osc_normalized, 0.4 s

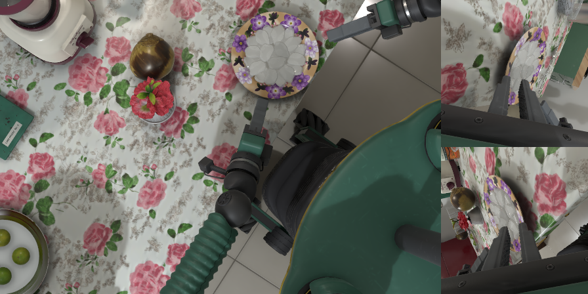R 362 -274 64, 51 67 -54, -33 -43 -84, 16. L 392 -46 62, 31 -78 -54, 21 -50 84, 16. Base. Camera 369 111 1324, 3 -3 -100, -79 -62 -1

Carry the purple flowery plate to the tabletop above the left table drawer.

[0.065, 0.088, -0.139, 0.001, 0.002, -0.015, 0.70, 0.039, -0.077, -0.137, 0.000, 0.000, 0.000, 0.71, 0.000, 0.000, 0.000]
